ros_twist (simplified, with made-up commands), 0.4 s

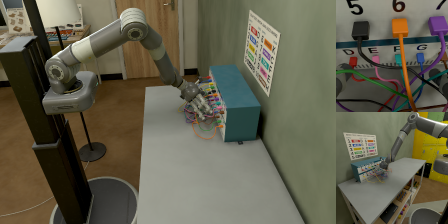R 744 114 96, 74 -4 -67, -12 -99 -8, 121, tips 0 -74 176, 30 123 158, 0 70 178, -30 119 162. Base. Camera 477 -1133 893, 3 83 -55, 100 -7 -5

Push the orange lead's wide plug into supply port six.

twist: {linear: {x: 0.000, y: 0.000, z: 0.000}, angular: {x: 0.00, y: 0.00, z: 0.00}}
gripper: {position: 0.112}
thumb: {thumb_x: 0.000, thumb_y: 0.009, thumb_z: 0.000}
index: {index_x: 0.000, index_y: 0.001, index_z: -0.001}
middle: {middle_x: 0.000, middle_y: -0.005, middle_z: -0.001}
ring: {ring_x: 0.000, ring_y: 0.004, ring_z: -0.002}
cmd_vel: {linear: {x: 0.000, y: 0.000}, angular: {z: 0.000}}
